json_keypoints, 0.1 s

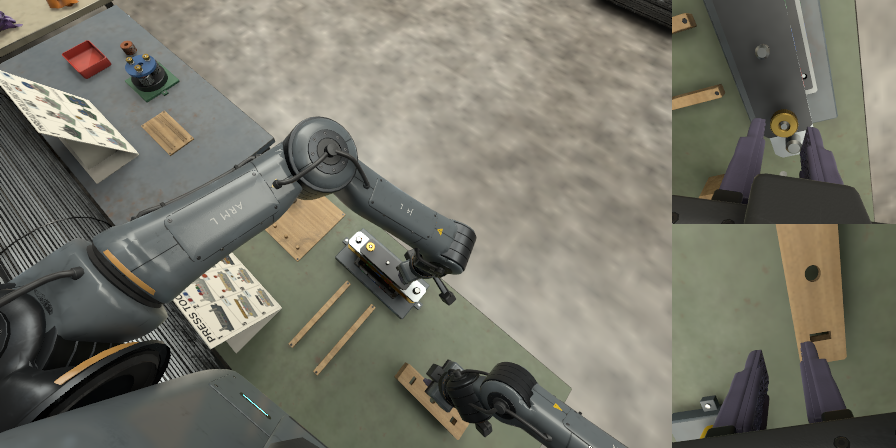R 250 -250 132, 0 0 -100, -99 17 0, 29. L 436 -61 190, 0 0 -100, 82 -58 0, 33. Base. Camera 206 31 939, 30 20 -93, 56 -83 0
{"right": {"points": [250.0, -249.5, 251.5, 274.6, -254.0, 131.6, 226.0, -245.7, 131.4]}, "left": {"points": [435.2, -60.6, 309.8, 457.1, -76.1, 189.9, 414.2, -45.7, 189.6]}, "base": [0.0, 0.0, 0.000]}

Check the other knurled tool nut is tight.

{"right": {"points": [249.9, -249.4, 251.6, 274.6, -254.1, 131.7, 226.0, -245.7, 131.5]}, "left": {"points": [437.9, -46.8, 313.7, 462.0, -58.7, 193.9, 414.8, -35.4, 193.6]}, "base": [-0.2, 0.0, 0.000]}
